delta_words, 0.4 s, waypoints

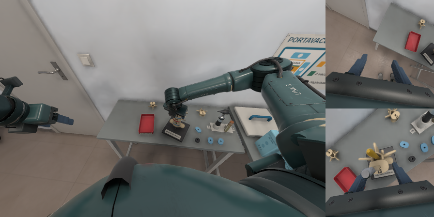R 82 469 406, 21 91 35, 86 0 -51, 66. L -366 308 228, -6 90 43, 99 1 12, 66. Base. Camera 648, 0 72 69, 100 0 0

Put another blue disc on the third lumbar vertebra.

R right 24 up 10 near 75 tipaway 1 cw 12 tipright 1 L right 0 B500500500
